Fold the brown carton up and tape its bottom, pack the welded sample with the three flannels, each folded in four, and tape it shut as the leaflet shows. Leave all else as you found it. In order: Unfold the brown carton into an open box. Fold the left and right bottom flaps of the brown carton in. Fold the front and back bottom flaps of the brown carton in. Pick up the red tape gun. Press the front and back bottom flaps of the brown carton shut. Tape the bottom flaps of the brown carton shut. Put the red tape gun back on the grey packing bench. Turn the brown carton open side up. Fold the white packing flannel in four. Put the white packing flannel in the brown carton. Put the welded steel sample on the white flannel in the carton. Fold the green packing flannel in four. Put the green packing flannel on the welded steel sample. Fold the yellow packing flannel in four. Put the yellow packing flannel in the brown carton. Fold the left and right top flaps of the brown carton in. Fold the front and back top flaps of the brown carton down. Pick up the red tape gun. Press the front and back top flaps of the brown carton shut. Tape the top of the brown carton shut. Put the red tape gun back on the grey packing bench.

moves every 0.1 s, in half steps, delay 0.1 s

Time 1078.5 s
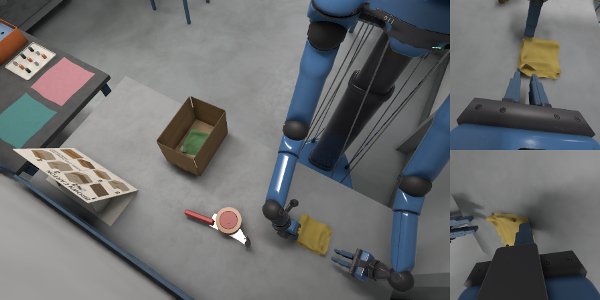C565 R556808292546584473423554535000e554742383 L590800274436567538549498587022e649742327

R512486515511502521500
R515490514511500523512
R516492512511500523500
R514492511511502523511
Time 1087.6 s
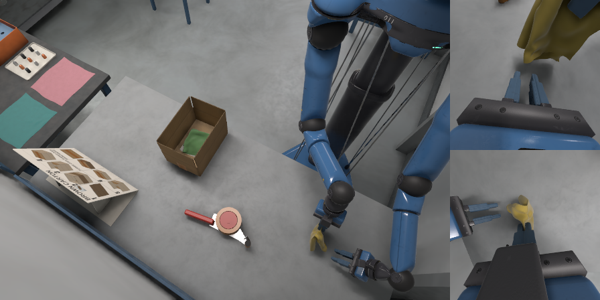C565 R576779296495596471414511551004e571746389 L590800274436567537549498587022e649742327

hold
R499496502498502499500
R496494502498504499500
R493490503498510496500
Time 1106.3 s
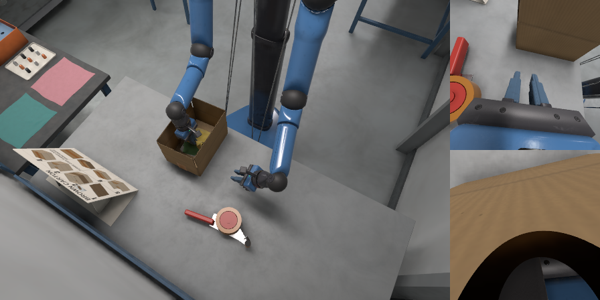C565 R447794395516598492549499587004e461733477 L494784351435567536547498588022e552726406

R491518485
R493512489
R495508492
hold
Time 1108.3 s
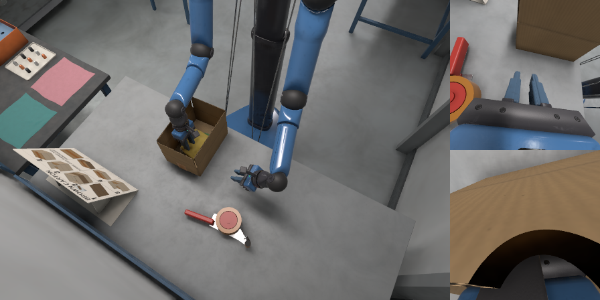C565 R444789390509598480551512585030e461733477 L494784351435567536547498588022e551726406

R501488503
R500496500
hold
hold
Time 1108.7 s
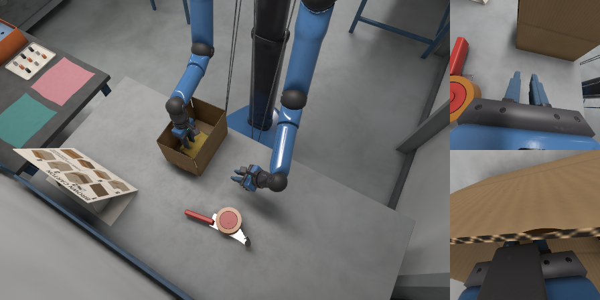C565 R444786390508597479551514585030e462734479 L494784351435567536547498588022e551726406

R503502502499500497497
R510506504499498494493
R514510504498498492500
R518512504498500487489
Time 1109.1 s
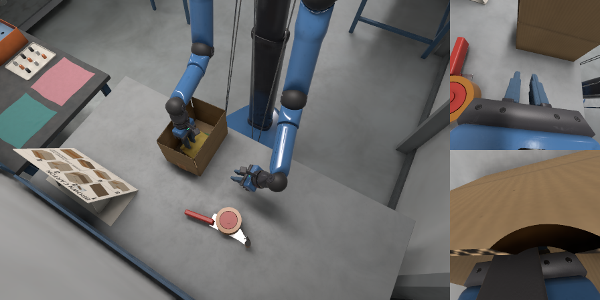C565 R445787390511597479551513585023e462734479 L494784351435567536547498588022e551726406

R522514506498500485500
R524518508496498483494
R522520506496498483500
R519520507497498486500
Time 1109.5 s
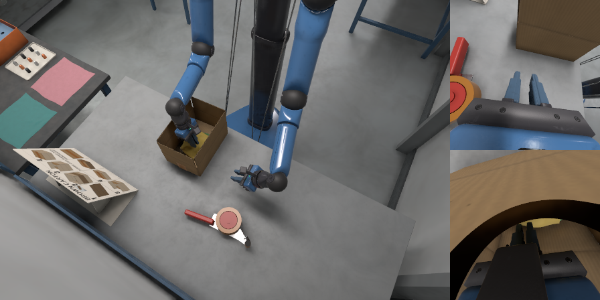C565 R450791392523595477551508585010e462734481 L494784351435567536547498588022e551726406

R515524509
R511526509499500497490
R507524507
R503520507
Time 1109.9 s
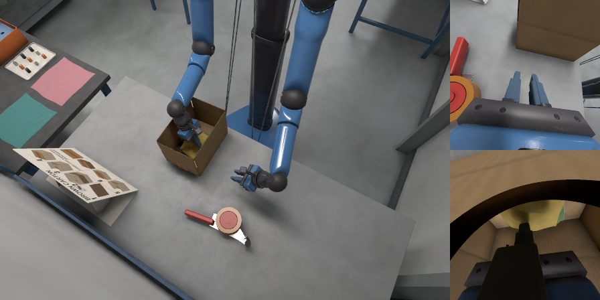C565 R453797393528593476551507586000e462735483 L494784351435567536547498588022e551726406

R501514506
R502510504
hold
hold
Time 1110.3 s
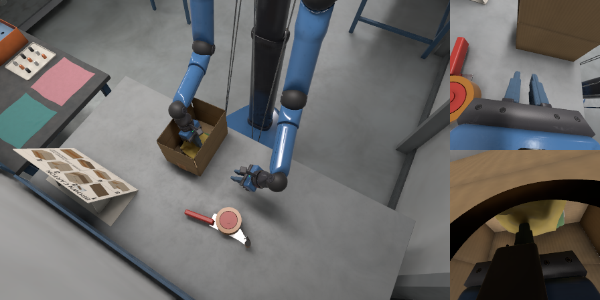C565 R454800394528593476551507586000e463735483 L494784351435567536547498588022e551726406

R500500500
hold
hold
hold
R500500500
R500502500
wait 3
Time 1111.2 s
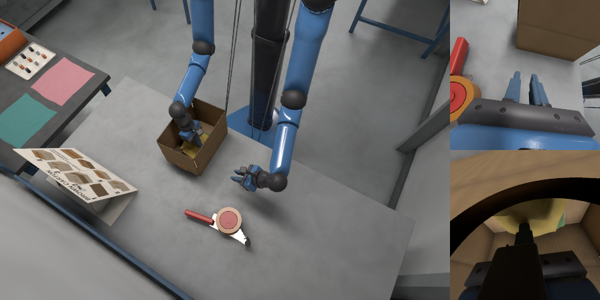C565 R454800394528593476551507586000e463735483 L494784351435567536547498588022e551726406

R499500497
R497500493
R496500491
R496500491
R495500492
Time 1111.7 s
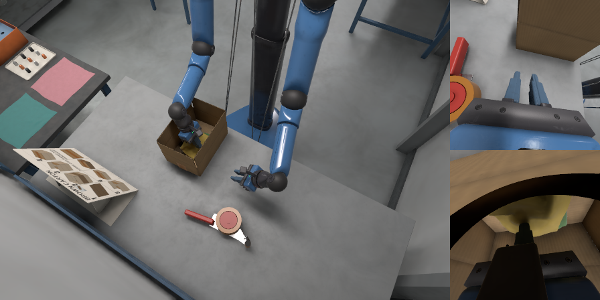C565 R453800393528593476551507586000e462735482 L494784351435567536547498588022e551726406

R495502492
R495502492
R495502492
R496500491
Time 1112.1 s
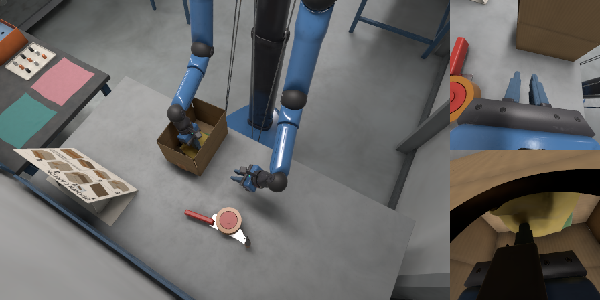C565 R452801391528593476551507586000e461734480 L494784351435567536547498588022e551726406

R496502491
R496502491
R496502491
R495502492
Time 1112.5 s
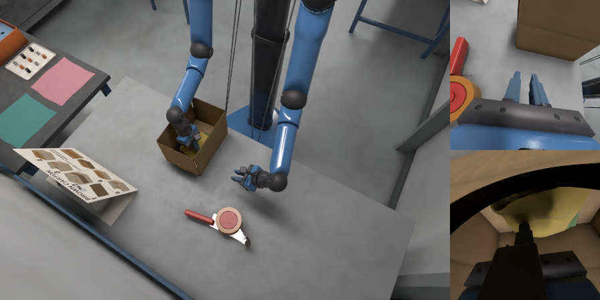C565 R451801389528593476551507586000e460734478 L494784351435567536547498588022e551726406

R497502493
R498500496
hold
R500500500
